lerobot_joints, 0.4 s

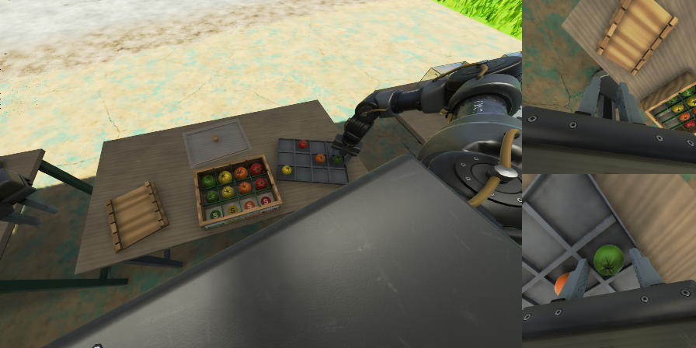R joints 81 73 -123 91 -49 -3 -17, 369 -579 36, 0 0 -100, -83 -56 0, 60. L joints 123 51 -124 117 -74 15 -5, 461 370 307, 0 0 -100, 40 -92 0, 26. Torso joints 851. Base. Head -28 59. Camera 110 -31 710, 45 -23 -86, -46 -89 0
{"right_j1.pos": 80.5, "right_j2.pos": 73.4, "right_j3.pos": -122.5, "right_j4.pos": 91.3, "right_j5.pos": -48.5, "right_j6.pos": -3.4, "right_j7.pos": -16.6, "right_grip.pos": 55, "left_j1.pos": 123.3, "left_j2.pos": 50.5, "left_j3.pos": -124.3, "left_j4.pos": 116.8, "left_j5.pos": -74.1, "left_j6.pos": 14.9, "left_j7.pos": -4.6, "left_grip.pos": 24, "t1.pos": 850.5, "forward.pos": 0.0, "left.pos": 0.0, "turn_left.pos": 0.0, "pan.pos": -27.5, "tilt.pos": 59.5}

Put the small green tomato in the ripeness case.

{"right_j1.pos": 80.5, "right_j2.pos": 73.4, "right_j3.pos": -122.5, "right_j4.pos": 91.2, "right_j5.pos": -48.6, "right_j6.pos": -3.3, "right_j7.pos": -16.6, "right_grip.pos": 36, "left_j1.pos": 123.3, "left_j2.pos": 50.5, "left_j3.pos": -124.3, "left_j4.pos": 116.8, "left_j5.pos": -74.2, "left_j6.pos": 14.9, "left_j7.pos": -4.6, "left_grip.pos": 24, "t1.pos": 850.5, "forward.pos": 0.0, "left.pos": 0.0, "turn_left.pos": 0.0, "pan.pos": -27.5, "tilt.pos": 59.5}
